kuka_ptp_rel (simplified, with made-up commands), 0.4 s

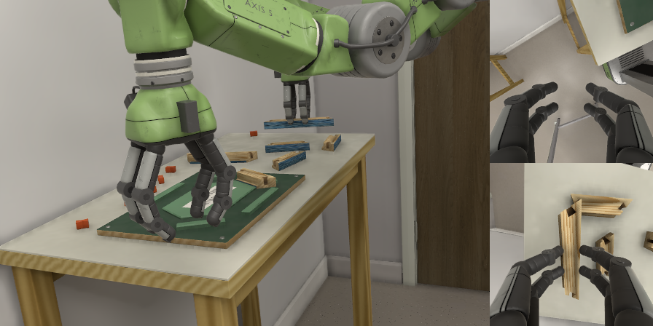R joints 13 -26 64 71 126 140 10, 434 -281 66, 0 0 -100, -22 98 0, 23, tips 18 -19 146, 18 20 146, -18 20 146, -18 -20 145. L joints 60 -23 74 62 61 -149 62, 272 532 115, 0 0 -100, -47 -88 0, 42, tips 18 29 147, 18 -29 146, -18 -29 146, -18 29 146. Torso joints 786. Base. Camera -62 1024 326, 44 -86 -25, -90 -43 -9

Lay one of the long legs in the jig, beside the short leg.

R: PTP_REL {A1 -15.23, A2 -5.51, A3 1.50, A4 4.46, A5 -1.18, A6 1.66, A7 -1.36}
R: GRIP(8.2)
L: PTP_REL {A1 -0.10, A2 0.01, A3 0.00, A4 -0.02, A5 -0.05, A6 0.02, A7 0.08}
L: GRIP(42.3)
